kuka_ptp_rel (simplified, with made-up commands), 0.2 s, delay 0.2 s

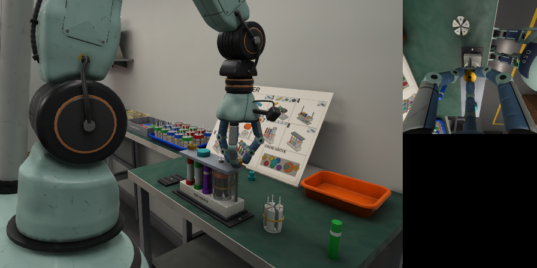R joints 6 -3 135 2 38 -158, 291 -30 144, 1 0 -100, -87 49 0, 23, tips 0 -20 147, 17 9 147, -16 10 147. Torso joints 232. Base. Camera -169 -441 360, 63 73 -25, 76 -65 0

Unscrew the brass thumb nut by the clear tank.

PTP_REL {A1 0.22, A2 0.19, A3 -0.27, A4 0.38, A5 0.39, A6 24.53}
GRIP(31.7)
SET_index({index_x 1.4, index_y 1.4, index_z -0.3})
SET_middle({middle_x -1.0, middle_y 0.5, middle_z -0.2})
